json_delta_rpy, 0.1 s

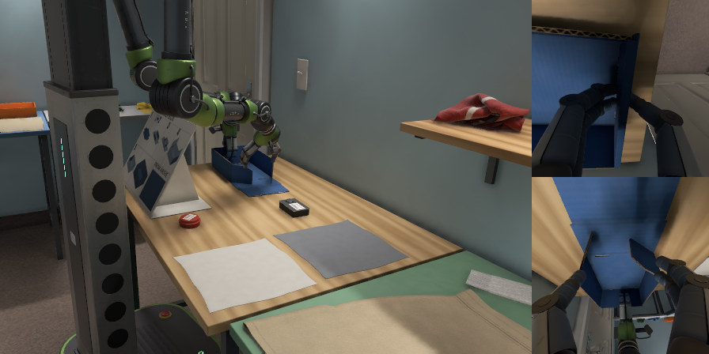R 452 -46 92, 8 46 -88, -98 17 0, 97, tips 0 -58 146, 12 56 147, -12 56 147. L 504 222 40, 1 5 -100, 26 97 5, 4, tips 0 11 143, 12 -10 144, -12 -9 144. Base. Camera -481 -1243 537, 60 74 -32, 78 -62 3

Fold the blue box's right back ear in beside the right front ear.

{"right": {"position": {"x": 4.0, "y": -1.0, "z": -3.7}, "rotation": {"roll": -0.8, "pitch": -0.1, "yaw": 0.1}, "grip": 0.84, "thumb": {"thumb_x": 0.0, "thumb_y": -3.1, "thumb_z": 0.0}, "index": {"index_x": 0.0, "index_y": 4.5, "index_z": 0.0}, "middle": {"middle_x": 0.0, "middle_y": 4.8, "middle_z": 0.1}}, "left": {"grip": 0.00}}
